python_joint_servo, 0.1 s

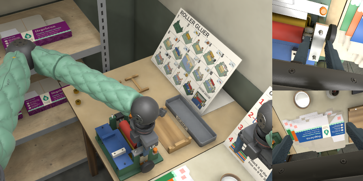R joints 98 28 -85 100 -82 97 -107, 752 2 303, 0 0 -100, 0 -100 0, 110. L joints 80 67 -84 131 85 -90 64, 575 297 124, 0 0 -100, 0 -100 0, 31. Torso joints 628. Base. Camera 226 -247 1103, 35 59 -73, 87 -49 1
right.servo_j([1.707, 0.486, -1.480, 1.746, -1.431, 1.698, -1.868])
right.gripper.move(0.110)
left.servo_j([1.400, 1.169, -1.467, 2.289, 1.477, -1.574, 1.113])
left.gripper.move(0.031)
torso.move(0.628)
base.move(0.000, 0.000, 0.000)

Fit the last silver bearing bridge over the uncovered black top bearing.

left.servo_j([1.407, 1.173, -1.460, 2.289, 1.488, -1.581, 1.127])
